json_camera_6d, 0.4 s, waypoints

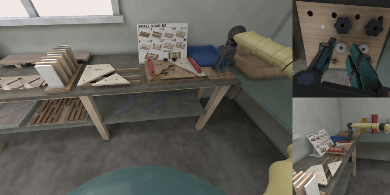R 536 -212 850, 1 71 71, 99 8 -9, 34. Base. Head -2 45. Camera 494, 0 -71 -71
{"arm": {"position": [0.536, -0.212, 0.850], "rotation": [0.119, -0.701, 0.703, 0.993, 0.078, -0.090], "gripper": 0.034}, "base": [0.000, 0.000, 0.000], "head": [-0.041, 0.784]}

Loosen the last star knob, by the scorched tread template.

{"arm": {"position": [0.522, -0.247, 0.821], "rotation": [0.464, -0.625, 0.628, 0.886, 0.324, -0.332], "gripper": 0.034}, "base": [0.000, 0.000, 0.000], "head": [-0.041, 0.783]}
